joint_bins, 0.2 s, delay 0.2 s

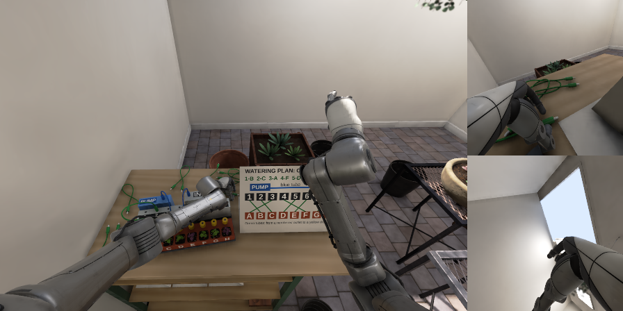R joints 20 18 -14 127 -34 -61 11, 645 -310 527, 76 -51 -41, 58 24 78, 74, tips 9 -10 133, 16 113 134, 6 47 80, -11 43 71. L joints 42 10 -58 47 31 -24 54, 734 -2 13, -3 -40 -91, -99 11 -2, 12, tips 16 -31 122, 18 -71 124, 7 -47 80, -11 -43 72. Torso joints 912. Base. Head 0 42. Camera 140 -1 817, 74 0 -67, 0 -100 0

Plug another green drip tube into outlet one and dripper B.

128 128 128 127 128 128 128 181 128 128 128 128 128 128 128 128 128 128 128 128 129 127 127 126 130 129 127 29 128 128 128 128 128 128 128 128 128 128 128 128 128 128 128 128 128 128
